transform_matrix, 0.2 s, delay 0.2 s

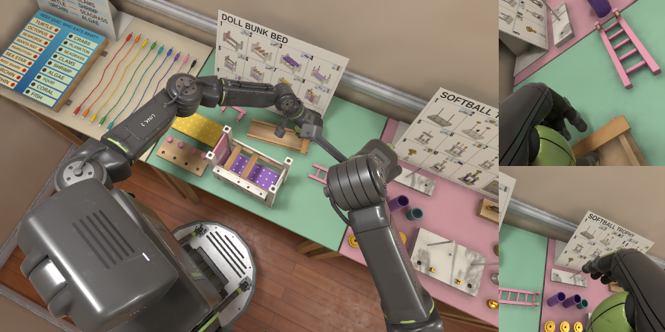R 478 -130 1206, 0 0 -100, 100 0 0, 96, tips 15 -12 123, 21 106 124, 4 106 125, -13 107 122, -28 104 102. L 621 69 801, 0 0 -100, -54 84 0, 15, tips 15 -26 124, 15 -68 125, 6 -44 75, -10 -40 66, -21 -39 59. Base. Camera 191 -137 1829, 20 24 -95, 75 -66 -1
right matrix: 0.001 1.000 -0.002 0.478 1.000 -0.001 0.000 -0.130 0.000 -0.002 -1.000 1.206; gripper: 0.096; thumb: 0.015 -0.012 0.123; index: 0.021 0.106 0.124; middle: 0.004 0.106 0.125; ring: -0.013 0.107 0.122; little: -0.028 0.104 0.102
left matrix: -0.844 -0.536 -0.002 0.621 -0.536 0.844 0.003 0.069 0.000 0.004 -1.000 0.801; gripper: 0.015; thumb: 0.015 -0.026 0.124; index: 0.015 -0.068 0.125; middle: 0.006 -0.044 0.075; ring: -0.010 -0.040 0.066; little: -0.021 -0.039 0.059
base: 0.000 0.000 0.000

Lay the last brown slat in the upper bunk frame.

left matrix: -0.845 -0.535 -0.002 0.617 -0.535 0.845 0.003 0.065 0.000 0.003 -1.000 0.782; ring: -0.010 -0.040 0.067
